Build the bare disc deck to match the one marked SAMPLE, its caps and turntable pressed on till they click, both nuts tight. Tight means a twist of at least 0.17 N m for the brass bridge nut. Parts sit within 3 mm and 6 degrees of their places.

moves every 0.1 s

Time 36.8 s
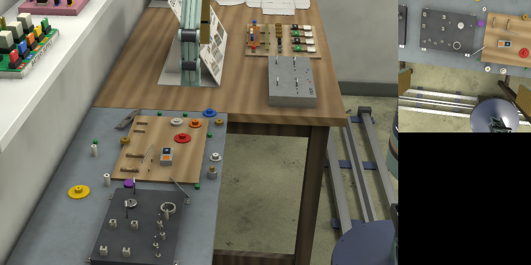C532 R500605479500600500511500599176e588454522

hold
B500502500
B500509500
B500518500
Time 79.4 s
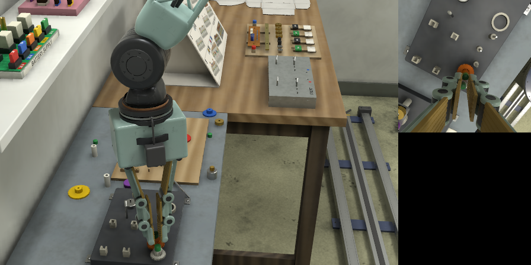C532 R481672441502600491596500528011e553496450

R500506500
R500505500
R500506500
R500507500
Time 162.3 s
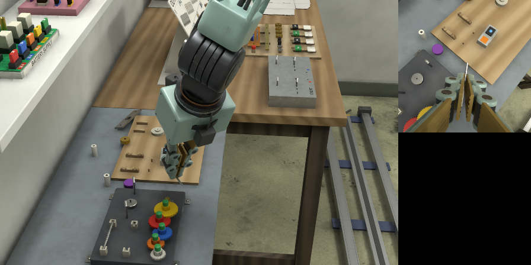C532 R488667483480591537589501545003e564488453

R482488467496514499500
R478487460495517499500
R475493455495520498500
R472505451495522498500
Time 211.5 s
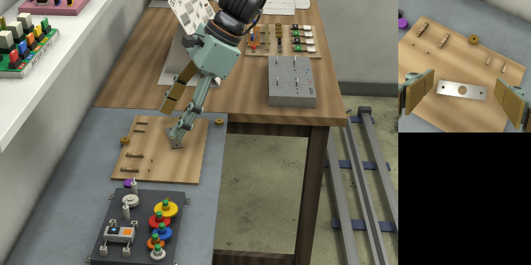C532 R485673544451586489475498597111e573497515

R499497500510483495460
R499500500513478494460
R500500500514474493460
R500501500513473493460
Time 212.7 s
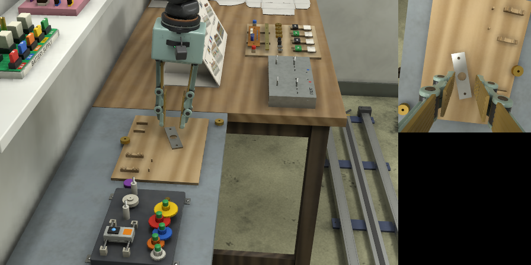C532 R485671544492600497400492501038e561500505

R500503499504478493500
R499508499502486495500
R500512500501493497500
R500511500
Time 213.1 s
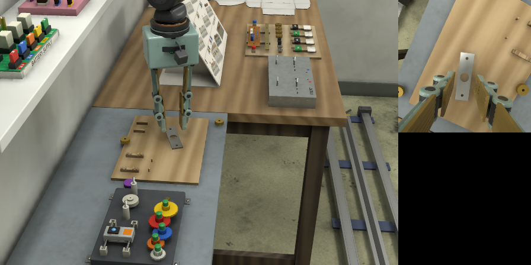C532 R485674544500600500403500477038e556504505

R500507500
hold
hold
hold
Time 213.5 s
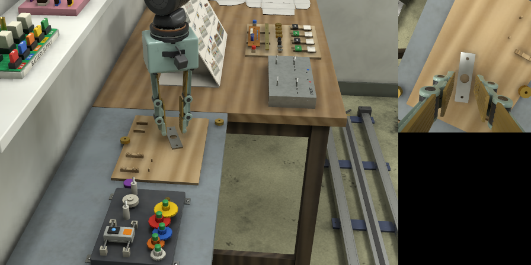C532 R485676544500600500403500477038e555505505

hold
R500502499
R500505499
R500510500
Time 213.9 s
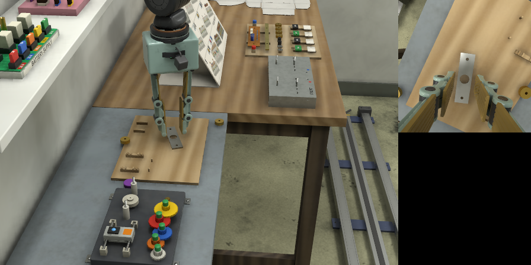C532 R485677544500600500403500477038e555505505

R500513500
R500512500
R500507500
R501502500
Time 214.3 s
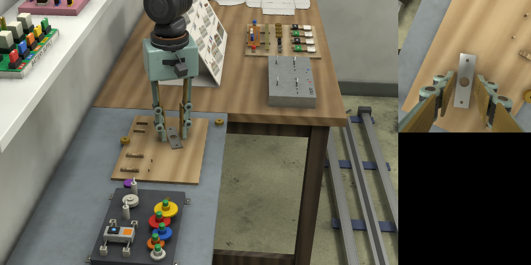C532 R485681544500600500403500477038e553507506

hold
hold
R500502500500500500490
R500502500500500500490
R500502500500500500490
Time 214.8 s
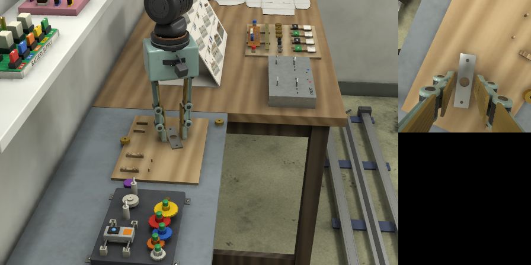C532 R485681544500600500403500477038e553507506

hold
R500502500500500500493
hold
R500502500500500500493
R500502500500500500504
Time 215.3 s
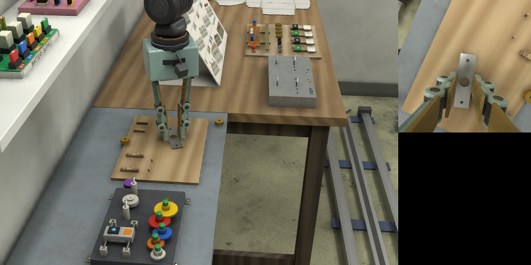C532 R485681544500600500403500477027e553508506

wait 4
R500494500
R500485499
R499474494500501500500
R496470486500502500500
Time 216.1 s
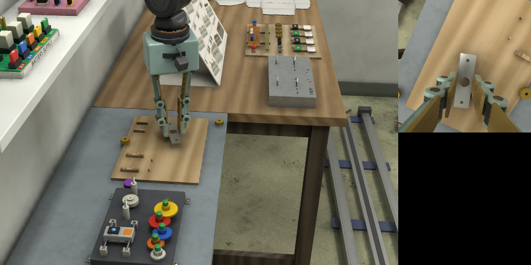C532 R485675543499600500403500477027e556504504

R491474468500504500500
R486481451500506500500
R483485442500508501500
R482484440499509501500
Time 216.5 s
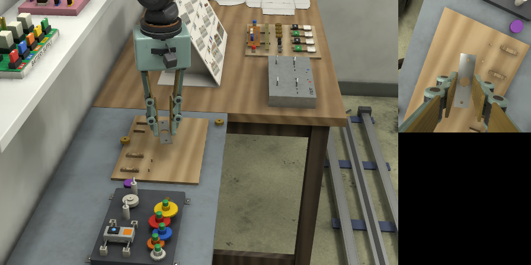C532 R480666525499600502401499486027e558498491

R482487439498508501500
R482492439498508501500
R482497439498509502500
R482500438498509502500
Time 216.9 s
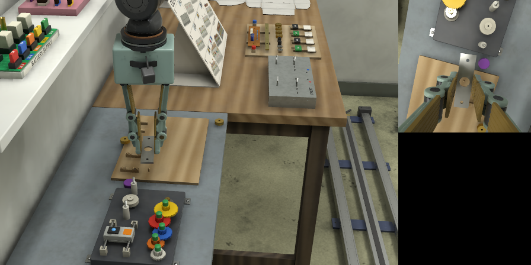C532 R472662498497600502400497499027e556495476

R483501440498508502500
R484502446498507502500
R489504462497505501500
R494506480497503501500
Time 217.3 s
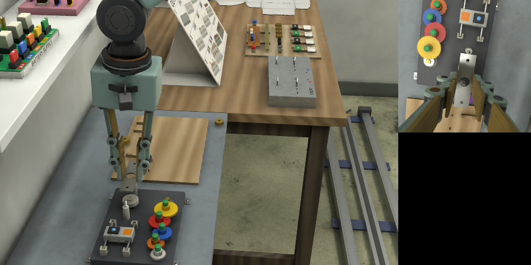C532 R466663476496600503401495510027e553496464

R498507493
R500507499
hold
hold
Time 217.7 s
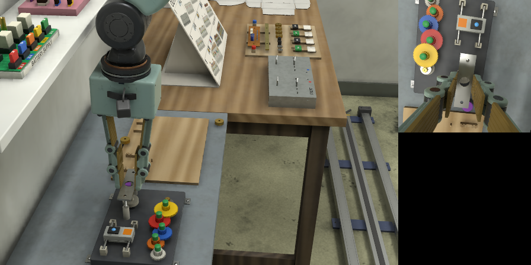C532 R465666474495600501401495511027e552497464

hold
hold
R500501500
R500502499
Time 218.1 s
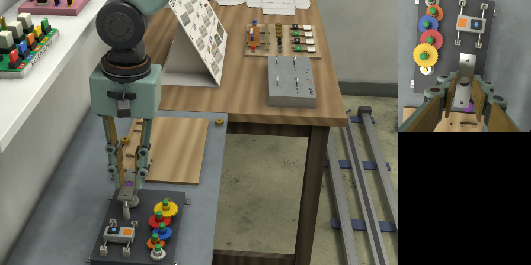C532 R465666474495600501401495511027e552497464

R499504499
R499504500
R500505500
R501504500
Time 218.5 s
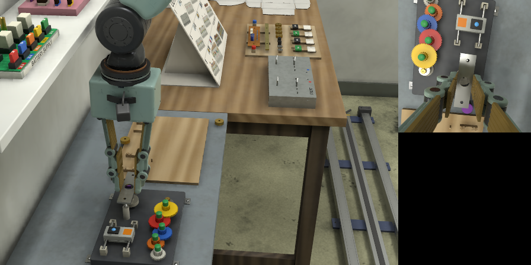C532 R465668474495600501401495511027e550498464

R500505500
R500505500
R499505500
R500504500
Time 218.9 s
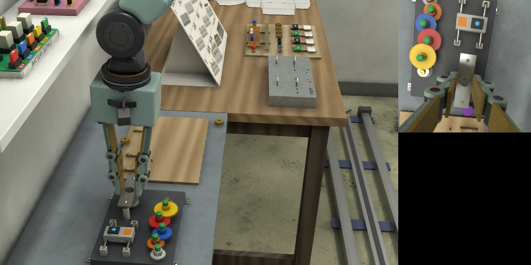C532 R465670474495600501401495511027e549499464

R500504500
R500505500
R500504500
R500502500
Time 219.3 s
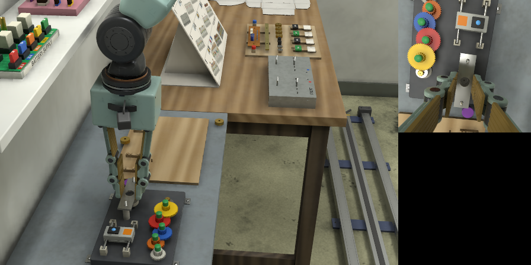C532 R465672474495600501401495511027e548500464

hold
hold
R500500500500500500510
R500500500500500500508
hold
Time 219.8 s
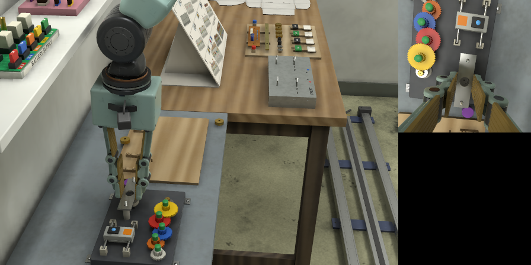C532 R465672474495600501401495511034e548500464

hold
R500499500
R500493500
R501485501
